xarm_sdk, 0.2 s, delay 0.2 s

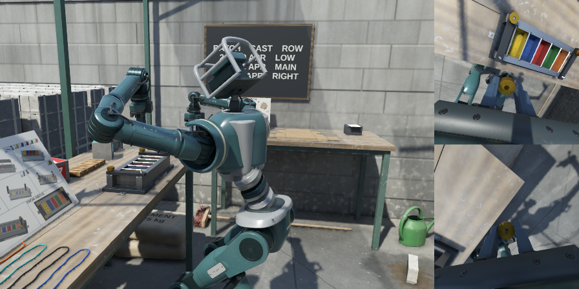R 473 -432 132, 0 0 -100, -37 -93 0, 28. L 332 179 255, 12 -21 -97, 41 -88 24, 28. Base. Camera -505 1159 475, 45 -87 -21, -88 -47 2
right.set_servo_cartesian([472.7, -432.4, 131.8, 179.8, -0.1, -21.9])
right.set_gripper_position(218)
left.set_servo_cartesian([332.4, 178.9, 255.2, 165.9, -1.1, 25.6])
left.set_gripper_position(219)
base.move(0.0, 0.0, 0.0)

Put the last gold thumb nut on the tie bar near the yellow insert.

right.set_servo_cartesian([514.7, -359.2, 135.9, 179.5, -3.8, -21.0])
right.set_gripper_position(3)
left.set_servo_cartesian([336.1, 179.4, 242.5, 167.7, -1.0, 53.1])
left.set_gripper_position(0)
